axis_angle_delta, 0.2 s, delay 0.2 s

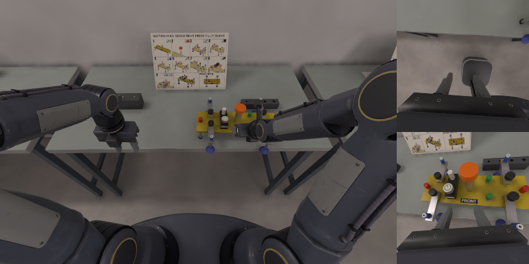R 501 -161 1002, 61 18 -77, 19 -98 -8, 51. L 358 250 1067, 0 0 -100, 0 -100 0, 48. Base. Head 1 54. Camera 46 2 1596, 59 2 -81, 3 -100 0

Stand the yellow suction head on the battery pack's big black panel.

right position: 3.0 1.4 -0.3; rotation: 0.12 -0.99 -0.10 17.3
left position: 0.0 0.0 0.0; rotation: -0.08 1.00 -0.05 0.1
base: 0.0 0.0 0.0
